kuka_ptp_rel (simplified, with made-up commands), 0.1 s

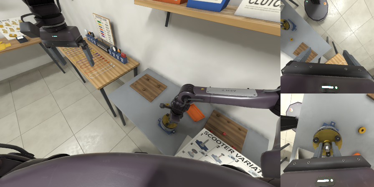R joints 88 47 -116 113 -65 -12 -105, 391 -192 132, 0 0 -100, 98 -20 0, 29. L joints -18 146 35 99 -83 52 130, 450 280 530, 0 0 -100, 0 100 0, 110. Torso joints 903. Base. Camera 131 4 757, 61 3 -80, 6 -100 0

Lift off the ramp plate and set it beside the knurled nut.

R: PTP_REL {A1 0.58, A2 0.18, A3 0.36, A4 0.67, A5 -0.72, A6 0.35, A7 0.55}
R: GRIP(0.0)
L: PTP_REL {A1 0.06, A2 -0.05, A3 0.00, A4 0.07, A5 -0.01, A6 -0.02, A7 0.02}
